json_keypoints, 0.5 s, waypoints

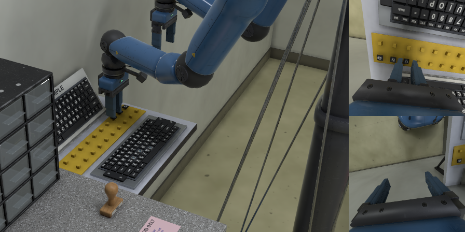R 512 -260 146, 0 0 -100, 0 100 0, 94. L 528 43 40, 0 0 -100, 2 100 0, 25. Base. Camera -233 1360 952, 33 -79 -52, -91 -42 5
{"right": {"points": [511.7, -260.1, 265.7, 511.6, -317.2, 145.7, 511.7, -203.2, 145.7]}, "left": {"points": [527.5, 42.9, 160.4, 528.2, 65.6, 40.4, 527.1, 20.9, 40.3]}, "base": [0.0, 0.0, 0.000]}

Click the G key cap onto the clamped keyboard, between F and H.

{"right": {"points": [511.0, -259.2, 265.9, 510.9, -316.3, 145.9, 510.9, -202.3, 145.9]}, "left": {"points": [529.2, 41.2, 159.4, 529.3, 63.7, 39.4, 529.7, 19.0, 39.3]}, "base": [0.6, 0.0, 0.000]}
